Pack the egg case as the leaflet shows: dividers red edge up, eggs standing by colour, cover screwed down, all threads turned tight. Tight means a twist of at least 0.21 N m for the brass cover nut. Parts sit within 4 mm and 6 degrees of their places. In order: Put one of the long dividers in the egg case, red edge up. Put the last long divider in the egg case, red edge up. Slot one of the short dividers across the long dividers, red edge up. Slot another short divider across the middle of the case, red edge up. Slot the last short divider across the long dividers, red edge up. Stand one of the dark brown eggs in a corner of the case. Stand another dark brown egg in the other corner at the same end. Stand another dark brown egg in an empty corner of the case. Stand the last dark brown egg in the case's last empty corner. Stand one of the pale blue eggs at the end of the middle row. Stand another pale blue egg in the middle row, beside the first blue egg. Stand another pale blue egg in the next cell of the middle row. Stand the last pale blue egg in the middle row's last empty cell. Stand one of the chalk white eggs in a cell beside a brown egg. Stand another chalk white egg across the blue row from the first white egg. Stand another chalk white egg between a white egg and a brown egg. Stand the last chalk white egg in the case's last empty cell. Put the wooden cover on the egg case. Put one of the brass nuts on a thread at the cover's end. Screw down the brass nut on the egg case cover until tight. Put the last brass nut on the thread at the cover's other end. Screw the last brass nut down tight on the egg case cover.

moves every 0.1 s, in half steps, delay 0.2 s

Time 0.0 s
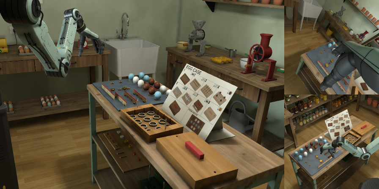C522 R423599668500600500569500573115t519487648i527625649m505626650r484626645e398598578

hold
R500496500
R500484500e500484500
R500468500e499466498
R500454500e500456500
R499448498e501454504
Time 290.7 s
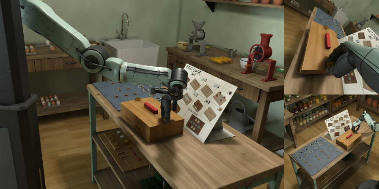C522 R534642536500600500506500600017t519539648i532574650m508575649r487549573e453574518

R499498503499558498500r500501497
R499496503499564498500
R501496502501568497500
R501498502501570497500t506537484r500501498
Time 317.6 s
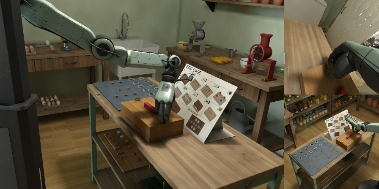C522 R534642536500600500466500406030t519531648i531580650m509581650r487551570e457566548

R499500503500462500500t500501501r500499505
R500500500500454500500
R500500500500444500500r500500502
R498502501499438498500
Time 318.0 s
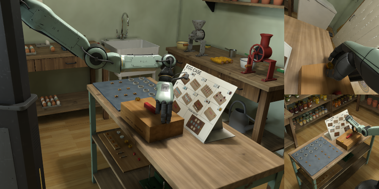C522 R534642536499600500492500400034t519529648i531582650m508582650r487548578e447579547

R498502501499434498500
R498500501499430498500
R498500501499428498500
R499502498502430499500
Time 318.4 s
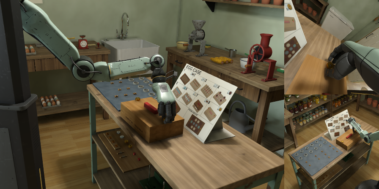C522 R534642536499600500540500408033t519530649i531582650m508582650r487549580e432592543

R499500498502432499500
R500500500502432499500
R500500500502434499500
R502500499501436497500
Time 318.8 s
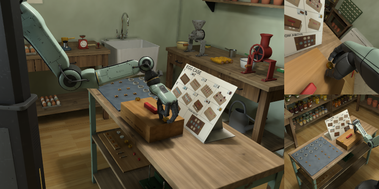C522 R533642536499600499582500442033t519530649i531582650m508582650r487549580e422599537

R502502499502436499500
R500500500502438499500
R500500500502438499500
R500502500503438501500
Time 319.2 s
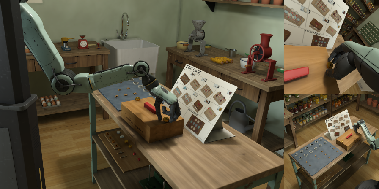C522 R533642536500600499599500489033t519530649i531582650m508582650r487549580e419601531

R502502499503438501500
R502500499503436501500
R500500500503434501500
R500500500504432501500
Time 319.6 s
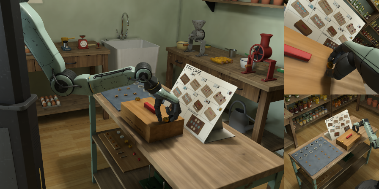C522 R533642536500600498591501542033t519530649i531582650m508582650r487549580e424598526

R499500498503430501500
R502498499503428501500
R502498499503430501500
R500498500501434502500
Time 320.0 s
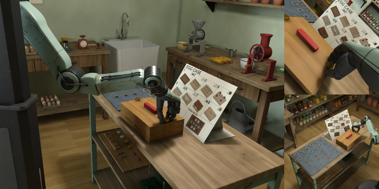C522 R533642536501600499562501579033t519530649i531582650m508582650r487549580e435591521

R500498500501438502500t500502500i500499500m500499500
R500498500501448504500t500505500i500496500m500495500
R500498500501456502500t500505500i500493500m500492500
R500498500500458500500t500505500i500491500m500495500
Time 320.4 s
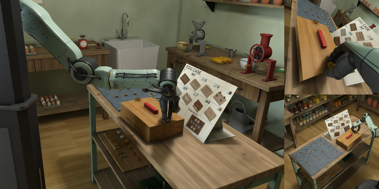C522 R534642536501600499517500599032t519531649i531581650m508582650r487549580e450577518

R500498500501470502500t500505500i500496500m500495500
R498498501501486502500t500501500i499500500m500499500
Rt501514496i499495498m500493497r500500498
Rt502527490i498488496m500487494r500500496
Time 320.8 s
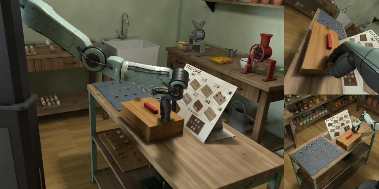C522 R534642536500600500491500600022t520535649i531575650m508576650r487549580e459566518

Rt504536485i498483494m499482492
Rr500500496
R498498501500510500500t503535485i497483494m499481491r500500497
R499498503500526500500r500500497
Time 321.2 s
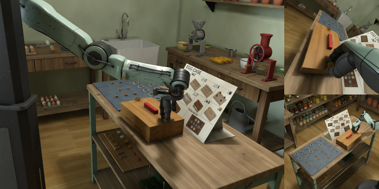C522 R534642536500600500490500600018t520538648i531574649m507575650r487549576e459566518

R499498503500538500500r500501497
R500498500500542500500
R500498500500550500500t504535485r500501497
R500498500499558498500
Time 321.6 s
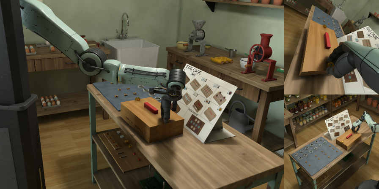C522 R533642536500600500511500599017t519538648i531573649m508575650r487549572e450578518

R500498500499564498500r500501497
R500498500499568498500
R502498499500570500500
R502498499500570500500t505535485r500501499
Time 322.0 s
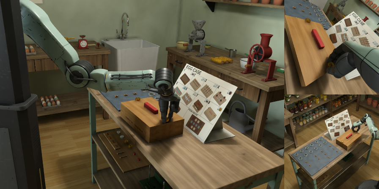C522 R533642536500600500554500584017t519538648i531573649m508576650r487550569e435591521

R502498499499568498500
R502498499499566498500
R502498499500562500500
R502498499498562501500
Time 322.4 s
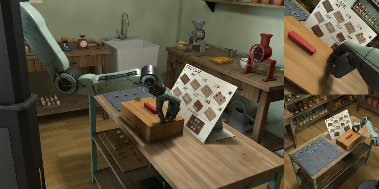C522 R533642536500600500589500545017t520538648i531573649m508575650r487552568e423599526

R501498497498562501500
R501498497500560500500
R501498497499562498500
R499498498498562501500
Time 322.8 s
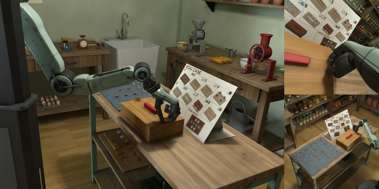C522 R533642536500600500600500499017t520538648i531573649m508575650r487552568e419601531

R499498498498564501500
R501498496498566501500
R499498496499568503500
R499498496499570503500
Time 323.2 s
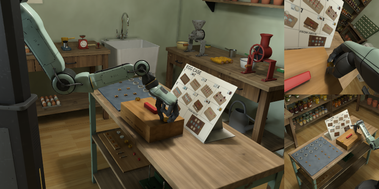C522 R534642537501600500588500452017t520538648i531573649m508575650r487552568e421600537

R499498496499572503500
R499498496499572503500
R499498496499570503500
R496498495501568502500
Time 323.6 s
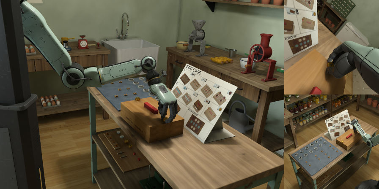C522 R534642537500600500550500414017t520538648i531573649m508575650r487552568e432592543

R496498495501564502500
R497498497501558502500
R497498497501552502500
R497498497501546504500
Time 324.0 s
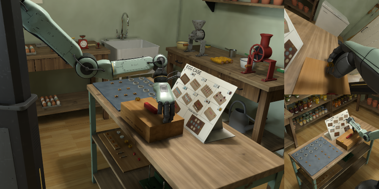C522 R534642536501600500503500400017t520538648i531573649m508575650r487552568e446580547

R497498497501540504500t502526491i498489496m500487495
R495498497501528502500t501508498i499497499m500496499
R495498497501518502500t501500500i500501500m499500500
R495498497t501500500m500500499
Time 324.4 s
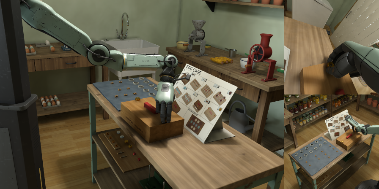C522 R534642536501600500470500405018t519538648i531573649m508576650r487552568e457567549

Rt500500499i500501500m500501500
Rt500501499i500501500m500501500
Rt500499499i500504500m500504500
Rt500495500i500508500m500507500r500498504
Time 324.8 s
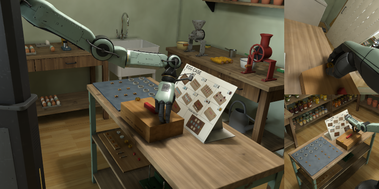C522 R534642536500600500465500406023t520533649i531575650m508576650r487552568e458565549

R498500501500492500500m500505500r500497507
R500500500500478500500i499504500r500497508
R498502501500466500500t500499500r500499507
R498500501500462500500t500501500m501500500r500500505
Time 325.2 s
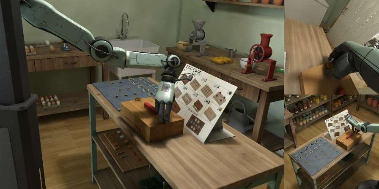C522 R534642536500600500473500404034t520529649i531582650m508582650r487549574e455569548

R498500501500456500500
R500500500500446500500r500500502
R498502501500438500500
R498500501499434498500
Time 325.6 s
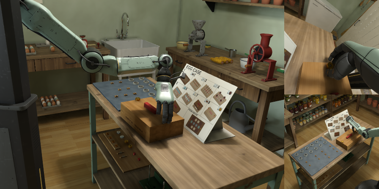C522 R534642536499600500508500400033t520530649i530582650m509582650r487549579e444583546

R498500501499430498500
R498500501500428500500
R499502498502430499500
R499502498501432497500
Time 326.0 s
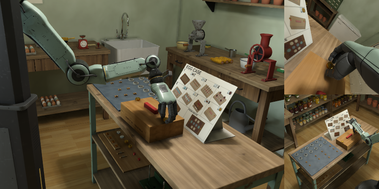C522 R533642536499600499558500418033t520530649i530582650m509582650r487548580e429594542

R500500500501432497500
R500500500502434499500
R500500500502436499500
R500502500502436499500
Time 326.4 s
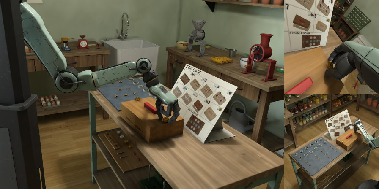C522 R533642536499600499591500458033t520530649i530582650m509582650r487548580e420600535

R502500499502438499500
R501502497502438499500
R500502500502438499500
R500500500503438501500
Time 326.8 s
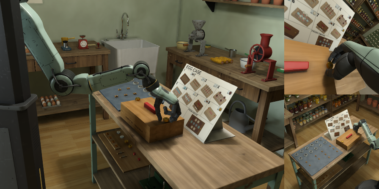C522 R533642536500600499600500505033t520530649i530582650m509582650r487548580e419601530

R500500500503436501500
R502500499503434501500
R502500499503432501500
R500500500503430501500
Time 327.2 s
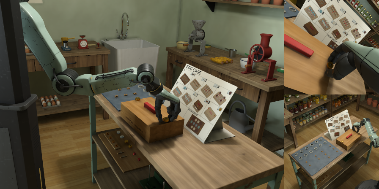C522 R533642536500600498585500552033t520530649i530582650m509582650r487548580e425597525

R500500500503430501500
R499498498503430501500
R500498500501432504500
R500498500501438504500t500501500m500499500
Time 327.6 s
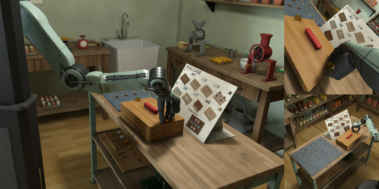C522 R533642536501600499546500589033t520530649i530582650m509582650r487548580e438588520

R500498500501446502500t500505500i500496500m500495500
R500498500501454502500t500508500i500493500m500492500
R500498500501460502500t499505500i500490500m500495500
R500498500501468502500t499504500i500496500m500495500
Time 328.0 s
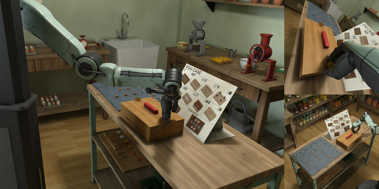C522 R534642536500600500501500600023t520535649i530577650m509577650r487548580e453574518

R498498501500484500500t500504499i500499500m499497499
Rt501518494i499494497m499491496r500500497
Rt503526491i498489496m499487494r500500496
Rt503526490i498489496
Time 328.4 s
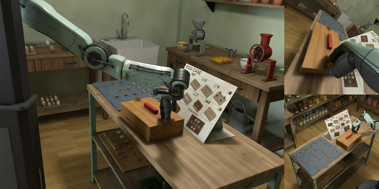C522 R534642536501600500490500600020t520537649i531575650m508575650r487548579e458567518

Rt503528489i498487496m499486494r500500497
R498498501500508500500t503531487i498485495m499484493r500500497
R498498501500524500500t503531488r500500497
R501496502500536500500t503527490i498487496m500486494r500501497
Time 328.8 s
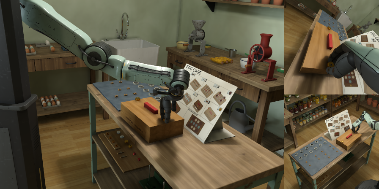C522 R534643536500600500493500600017t520539648i530575649m507575650r487549574e457568518

R501496502500540500500t503525491i498488496m500487494r500501497
R500498500500548500500t503523492i498490497m500488495r500501497
R500498500500558500500t503527490i498488496m500486494r500501497
R498498501499564498500t503531488i498486495m500485493r500501497
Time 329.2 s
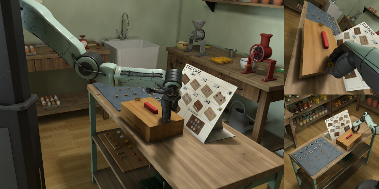C522 R534642536500600500524500597018t520538648i531575649m507575650r487550571e447581519

R498498501499568498500t503534486i498484494m500483492r500501498
R500498500500570500500r500502499
R500498500500570500500
R500498500499568498500
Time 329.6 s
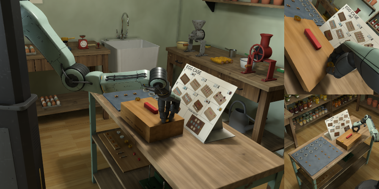C522 R533642536499600500569501572017t520538648i531574649m508575650r487551568e432593522

R500498500499566498500
R500498500499564498500
R500498500500562500500
R500498500498560501500
